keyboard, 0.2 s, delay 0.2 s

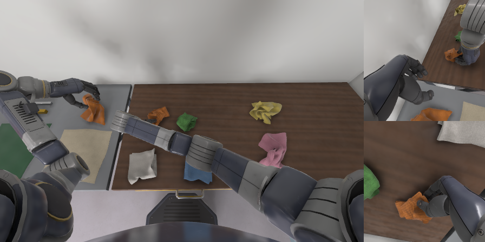R -142 633 403, 34 42 84, -16 91 -39, 0, tips 22 44 123, 16 61 126, 4 56 124, -13 53 122, -28 54 110. L -370 469 392, 19 97 15, -75 25 -61, 40, tips 15 -19 125, 21 -74 126, 4 -75 125, -12 -75 122, -28 -77 109. Base. Head 0 57. Camera 1471, 0 84 54, 100 0 0

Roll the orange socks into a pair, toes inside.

R> r1 s1 k1 thumb -4 -31 15 index 0 19 7 middle -1 12 3 ring 0 8 0 little 0 8 0 L> x1
